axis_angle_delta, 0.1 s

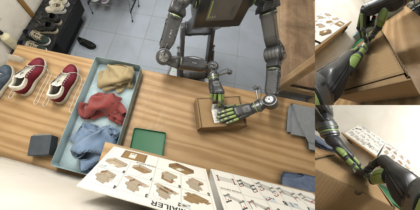R 557 -25 118, 77 2 -64, 64 0 77, 0, tips 16 43 124, 24 53 125, 7 56 125, -10 43 56, -22 41 51. L 601 55 54, 5 -31 -95, -19 93 -32, 29, tips 56 -104 74, 27 -144 97, 4 -153 102, -18 -145 98, -40 -123 85. Base. Camera 897 -375 1078, -34 0 -94, 4 100 -1

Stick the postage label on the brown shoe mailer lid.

right position: 0.0 0.0 0.0; thumb: 0.3 0.8 -0.3; index: -0.2 -0.6 -0.2; middle: 0.0 -0.3 -0.2; ring: 0.0 0.0 0.0; little: 0.0 0.0 0.0
left position: 0.0 0.0 -1.5; rotation: -0.47 -0.76 0.45 0.2; gripper: 2.9; thumb: 0.0 0.0 0.0; index: 0.0 0.0 0.0; middle: 0.0 0.0 0.0; ring: 0.0 0.0 0.0; little: 0.0 0.0 0.0
